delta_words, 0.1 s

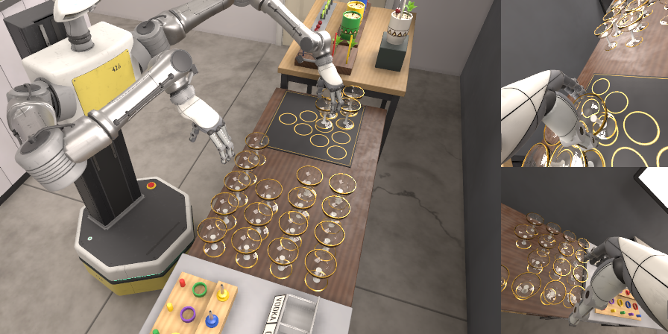R -106 719 776, 0 100 0, 82 0 -57, 104, tips 9 -10 133, 25 112 135, 7 113 135, -11 113 131. L 290 916 1223, 0 100 -1, -52 1 86, 79, tips 11 -4 134, 26 -99 136, 7 -100 136, -11 -46 60. Base. Camera 1043, 0 72 69, 100 0 0

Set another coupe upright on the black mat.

R right 0 tipaway 0 L right 8 down 4 away 6 tipaway 0 close 15t500488500i499506500m500506500r500500500
